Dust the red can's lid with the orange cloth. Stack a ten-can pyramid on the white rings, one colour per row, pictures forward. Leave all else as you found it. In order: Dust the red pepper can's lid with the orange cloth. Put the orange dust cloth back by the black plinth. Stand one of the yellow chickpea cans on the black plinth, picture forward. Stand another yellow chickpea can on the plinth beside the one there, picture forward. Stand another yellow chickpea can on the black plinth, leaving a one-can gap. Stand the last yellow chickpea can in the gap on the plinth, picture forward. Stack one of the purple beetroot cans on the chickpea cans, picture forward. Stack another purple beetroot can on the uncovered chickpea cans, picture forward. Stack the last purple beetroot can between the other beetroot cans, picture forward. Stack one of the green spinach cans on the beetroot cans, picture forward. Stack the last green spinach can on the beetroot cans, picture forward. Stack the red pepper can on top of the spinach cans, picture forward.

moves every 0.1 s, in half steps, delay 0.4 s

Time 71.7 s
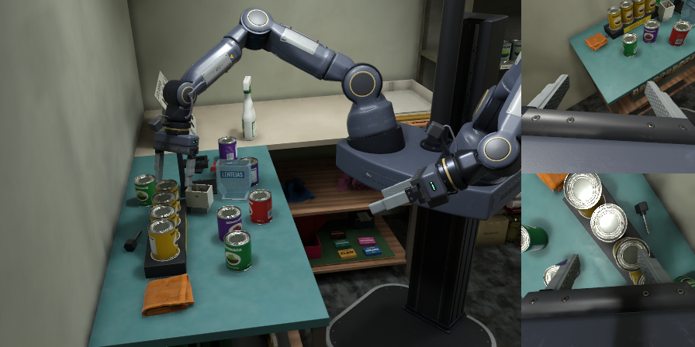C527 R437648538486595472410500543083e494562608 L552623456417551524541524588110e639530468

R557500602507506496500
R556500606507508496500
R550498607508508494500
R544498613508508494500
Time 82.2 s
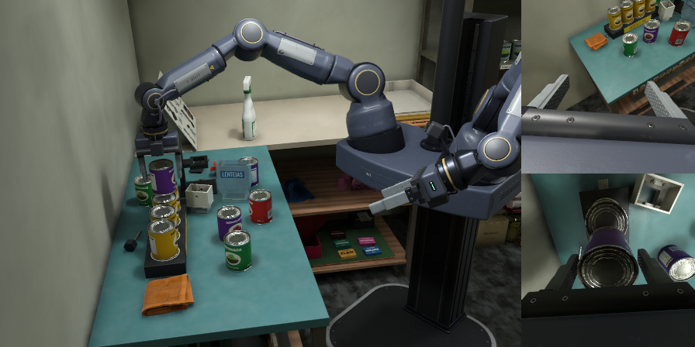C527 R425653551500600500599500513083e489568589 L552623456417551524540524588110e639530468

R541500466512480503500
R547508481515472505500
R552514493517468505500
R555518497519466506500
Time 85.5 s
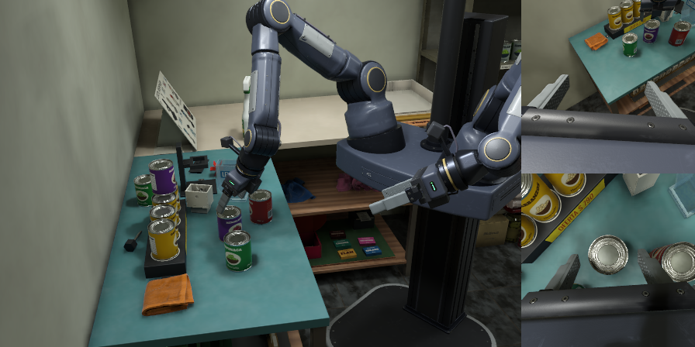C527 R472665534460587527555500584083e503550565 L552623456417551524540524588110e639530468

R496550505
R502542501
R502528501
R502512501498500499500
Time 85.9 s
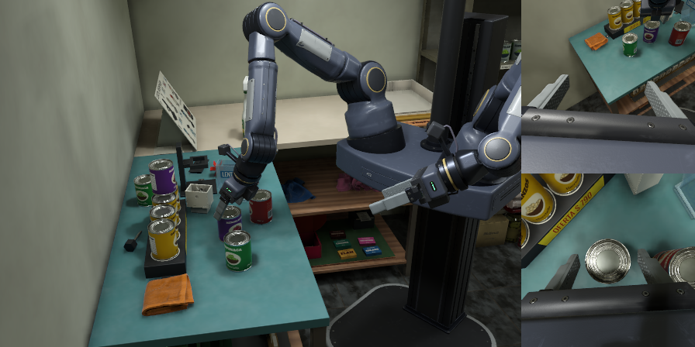C527 R469672536460587527555500584083e500555563 L552623456417551524540524588110e639530468

hold
hold
R502498501500500500460
R502498501500500500460
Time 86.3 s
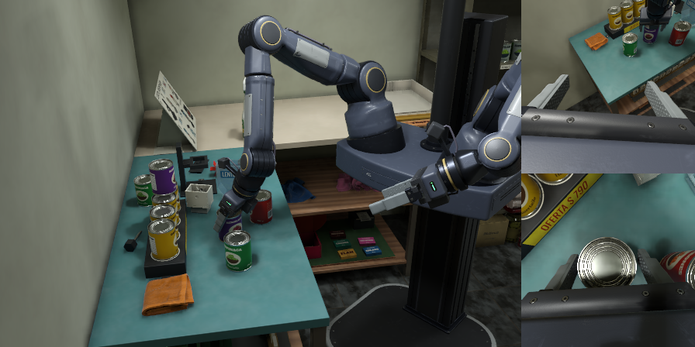C527 R468681537460587527555500583083e497561559 L552623456417551524540524588110e639530468

R501498502500500500460
hold
hold
R500500500500500500460
R500498500500500500490
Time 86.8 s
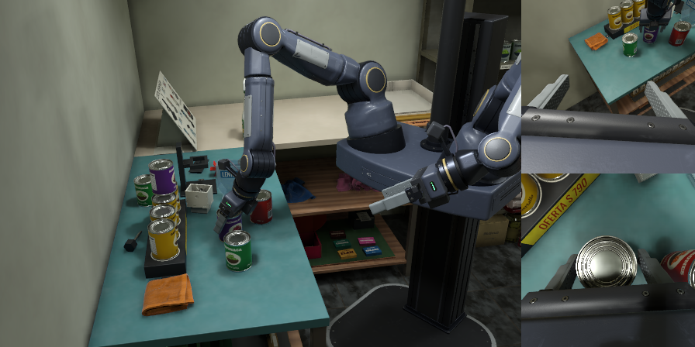C527 R469681537460588526555500583083e497562560 L552623456417551524540524588110e639530468

R500486500500500500490
R500470500500500500490
R498444499
R497424497499498502500
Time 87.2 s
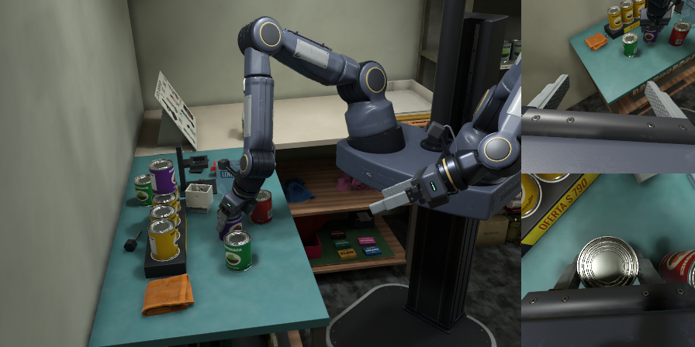C527 R469681537460588526555500584067e497562560 L552623456417551524540524588110e639530468

R488418490499492502500
R479426486500484500500
R472438481500474500500
R469448478500466500500
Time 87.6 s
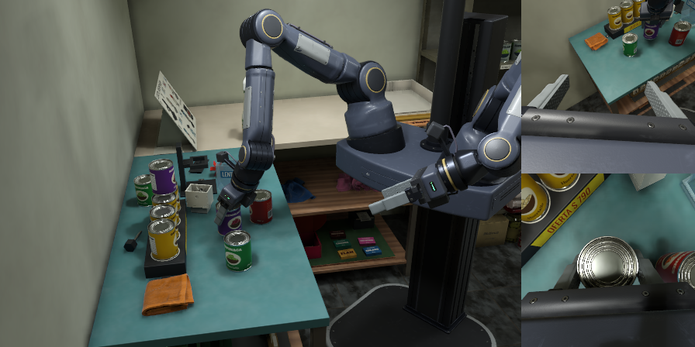C527 R468674536460588526555500584067e499558562 L552623456417551524540524588110e639530468

R464454473500462500500
R463460470500462500500
R460464472499462502500
R457466470499462502500
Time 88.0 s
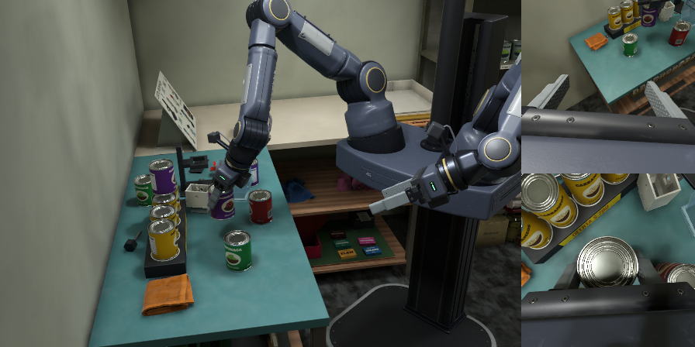C527 R463660533457588520542500591067e503549568 L552623456417551524540524588110e639530468

R457470470500462500500
R457472470500462500500
R454474472499462502500
R452476473499460502500
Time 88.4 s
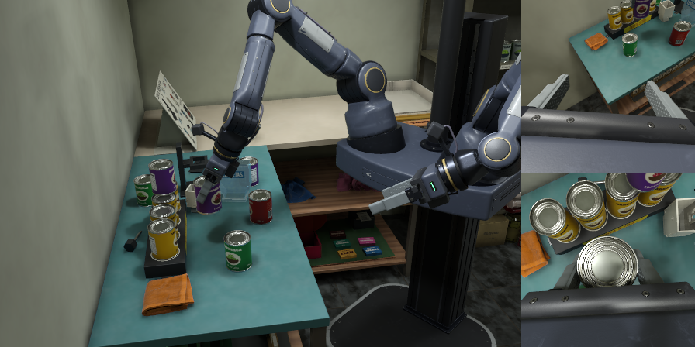C527 R455652527453588507516500599067e504546574 L552623456417551524540524588110e639530468

R451482475500460500500
R450486477500464500500
R446488480500468500500
R444492484500476500500
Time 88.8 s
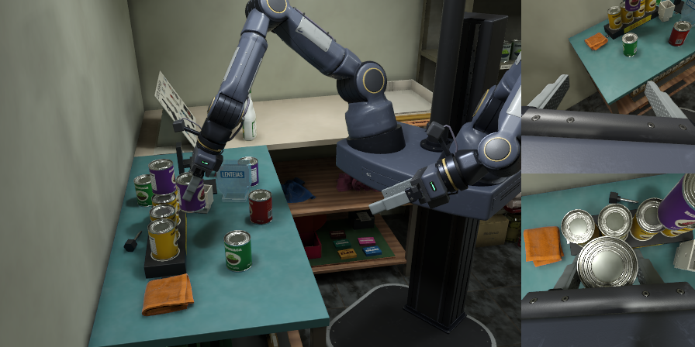C527 R445647520452588495488500599067e502547578 L552623456417551524540524588110e639530468

R453496488499486502500
R469500493499494502500
R486498498
hold
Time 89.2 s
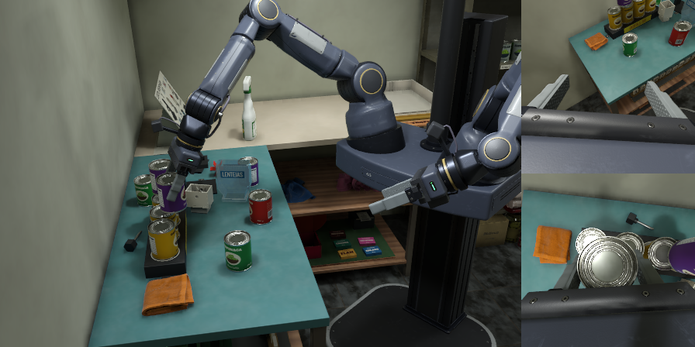C527 R434645516456588483464500593067e498552582 L552623456417551524540524588110e639530468

R502494501
hold
hold
hold
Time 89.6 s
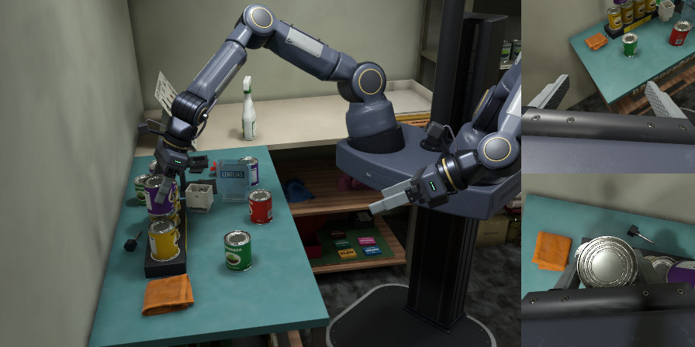C527 R427646514456588481460500592067e494558582 L552623456417551524540524588110e639530468

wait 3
R504504501
R504512501
R504520501
R502522501
R502520501
R502514501500500500516
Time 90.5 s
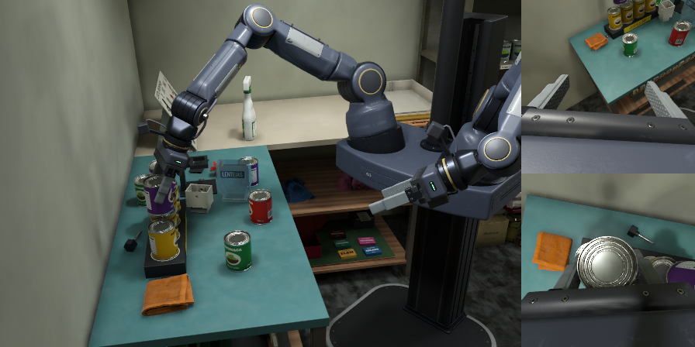C527 R428646514456588481460500592067e494558582 L552623456417551524540524588110e639530468

R502506501
hold
hold
hold
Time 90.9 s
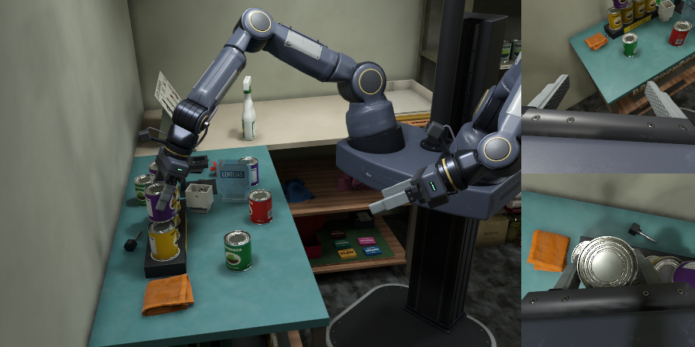C527 R428651514456588481460500592067e493560581 L552623456417551524540524588110e639530468

hold
R502496501
R502484501
R501468502
